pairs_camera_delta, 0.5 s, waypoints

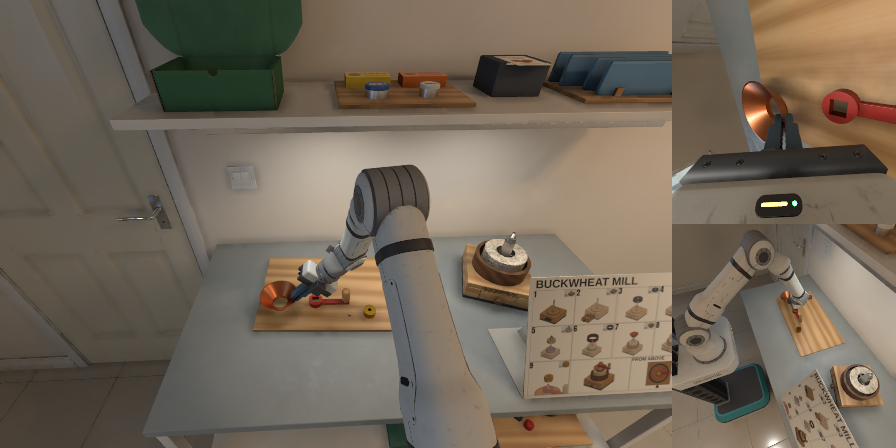R -116 210 898, -69 58 44, 73 54 42, 4. Base. Camera 784, 0 -79 -61

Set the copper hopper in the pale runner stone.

position x=+141 y=-62 z=-29 rotation rx=-0.2 ry=+7.4 rz=+6.2 grip=-4 | base forward=+0 left=+0 turn_left=+0.0
